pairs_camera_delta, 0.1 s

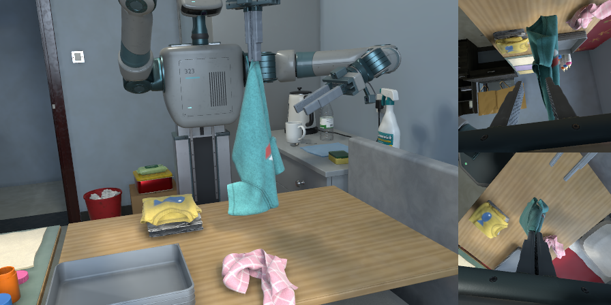R 64 -239 1057, 5 97 22, 79 10 -60, 2. L 207 -122 1180, -83 53 -19, 33 20 -92, 44. Base. Camera 478, -5 -97 -23

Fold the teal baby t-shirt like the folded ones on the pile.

R: position x=+0 y=+0 z=+0 grip=+3 | L: position x=-2 y=+1 z=+0 | base forward=+0 left=+0 turn_left=+0.0
